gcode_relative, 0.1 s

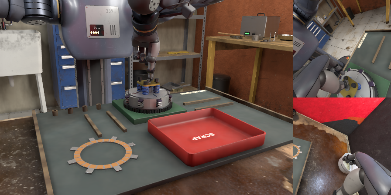R 461 -346 297, 0 0 -100, 92 -39 0, 96, tips 15 -12 123, 21 106 124, 4 106 125, -13 107 122, -28 104 102. L 428 57 112, 0 0 -100, 89 -46 0, 5, tips 15 -32 125, 15 -62 126, 6 -43 74, -10 -40 66, -21 -39 60. Camera 1060 -232 268, -87 38 -31, 40 92 2

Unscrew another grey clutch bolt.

T2 G91 G1 X0.0 Y-0.1 Z-0.9 A0.0 B0.0 C-0.1 S0.0
